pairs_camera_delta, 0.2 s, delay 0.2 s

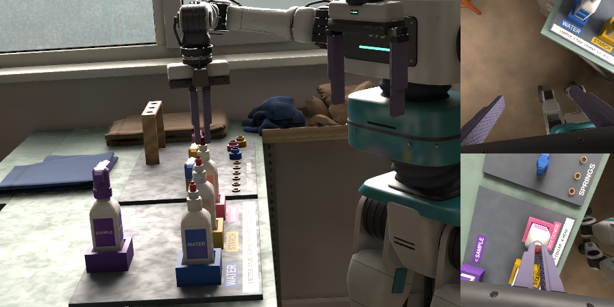R -61 -34 1667, 5 96 27, 99 -9 14, 10. L 227 -85 1266, 6 96 27, -57 -19 80, 128. Base. Camera 610, -6 -96 -27

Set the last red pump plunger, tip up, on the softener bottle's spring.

R: position x=+0 y=+0 z=+1 rotation rx=+0.2 ry=+0.1 rz=-0.4 grip=+13 | L: position x=-1 y=+0 z=+0 rotation rx=+0.0 ry=+0.0 rz=-0.1 | base forward=+0 left=+0 turn_left=+0.0
